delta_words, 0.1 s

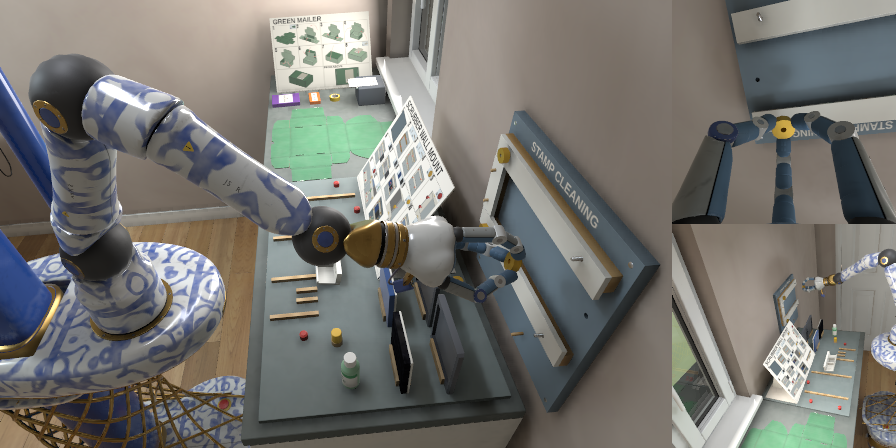R 209 422 382, 97 25 3, 13 -60 79, 20, tips 0 -18 146, 16 8 146, -15 8 146. Base. Camera 801, -3 67 74, 100 4 0

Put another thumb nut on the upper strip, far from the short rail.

R right 10 up 9 near 11 tipnear 6 ccw 4 tipright 6 close 15t500517491i481487488m517487489 B500500500
